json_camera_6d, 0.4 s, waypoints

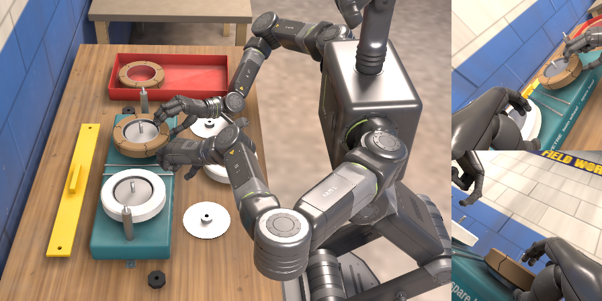R -177 -68 1468, -81 58 1, -39 -52 -76, 48, tips 15 15 124, 24 78 125, 7 79 125, -10 40 66, -21 39 60. L -122 46 1274, -30 61 73, 86 51 -7, 48, tips 15 -16 124, 23 -78 126, 6 -79 126, -10 -40 66, -21 -39 60. Base. Camera 1851, 4 -73 -68
{"right": {"position": [-0.177, -0.068, 1.468], "rotation": [0.438, 0.622, -0.649, -0.385, -0.523, -0.760], "gripper": 0.048, "thumb": [0.015, 0.015, 0.124], "index": [0.024, 0.078, 0.125], "middle": [0.007, 0.079, 0.125], "ring": [-0.010, 0.040, 0.066], "little": [-0.021, 0.039, 0.060]}, "left": {"position": [-0.122, 0.046, 1.274], "rotation": [0.418, -0.602, 0.680, 0.856, 0.511, -0.075], "gripper": 0.048, "thumb": [0.015, -0.016, 0.124], "index": [0.023, -0.078, 0.126], "middle": [0.006, -0.079, 0.126], "ring": [-0.010, -0.040, 0.066], "little": [-0.021, -0.039, 0.060]}, "base": [0.000, 0.000, 0.000]}

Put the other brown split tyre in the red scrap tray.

{"right": {"position": [-0.185, -0.072, 1.461], "rotation": [0.434, 0.623, -0.651, -0.394, -0.519, -0.759], "gripper": 0.049, "thumb": [0.015, 0.014, 0.125], "index": [0.024, 0.078, 0.125], "middle": [0.007, 0.079, 0.125], "ring": [-0.010, 0.040, 0.066], "little": [-0.021, 0.039, 0.059]}, "left": {"position": [-0.068, 0.040, 1.328], "rotation": [0.790, -0.398, 0.467, 0.575, 0.747, -0.335], "gripper": 0.048, "thumb": [0.015, -0.016, 0.125], "index": [0.023, -0.078, 0.126], "middle": [0.006, -0.078, 0.126], "ring": [-0.010, -0.040, 0.066], "little": [-0.021, -0.039, 0.059]}, "base": [0.000, 0.000, 0.001]}
